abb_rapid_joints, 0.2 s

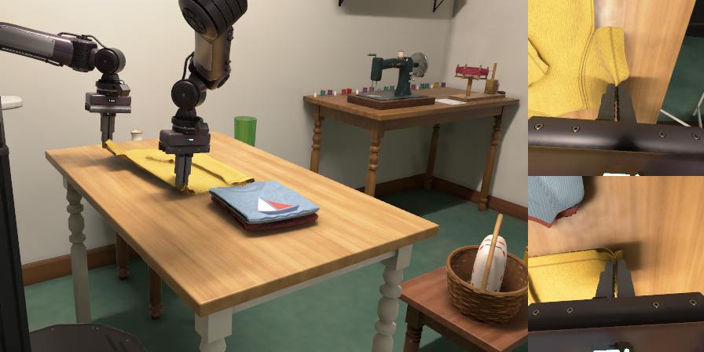R joints 40 42 -88 96 -61 -35 44, 293 -159 815, -9 0 -100, -100 0 9, 4. L joints -35 9 -11 116 -24 -84 -51, 224 152 856, -9 0 -100, -100 0 9, 3. Torso joints 900. Base. Camera -223 -1171 1211, 57 76 -32, 81 -59 5
T_ROB_R: MoveAbsJ [39.7,41.6,-88.4,95.7,-61.0,-34.9,44.4], vmax, fine, tool0;
T_ROB_R: g_MoveTo 3.6;
T_ROB_L: MoveAbsJ [-35.0,9.1,-11.5,115.9,-24.2,-84.4,-51.5], vmax, fine, tool0;
T_ROB_L: g_MoveTo 2.9;
Set_torso [899.9];
Set_base [0.0,0.0,0.0];

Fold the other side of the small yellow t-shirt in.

T_ROB_R: MoveAbsJ [40.9,40.0,-87.3,93.4,-65.2,-32.1,45.6], vmax, fine, tool0;
T_ROB_R: g_MoveTo 0.0;
T_ROB_L: MoveAbsJ [-32.2,3.1,-8.0,115.7,-26.1,-91.1,-55.5], vmax, fine, tool0;
T_ROB_L: g_MoveTo 0.0;
Set_base [-0.2,-0.1,0.0];
